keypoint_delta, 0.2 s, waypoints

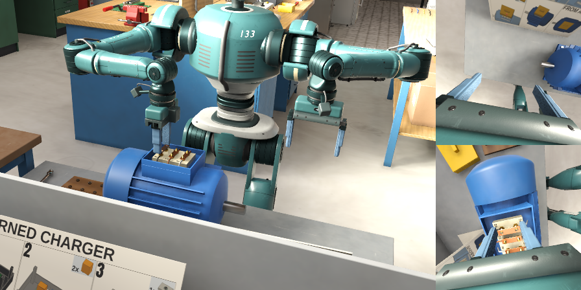R -121 588 1199, 0 100 0, 31 0 95, 48. L 265 525 1101, -1 100 0, -95 -1 31, 110. Base. Camera 850, 2 44 90, 100 -5 0

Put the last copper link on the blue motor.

R499507500501500504499500496 L500500500 B500500500
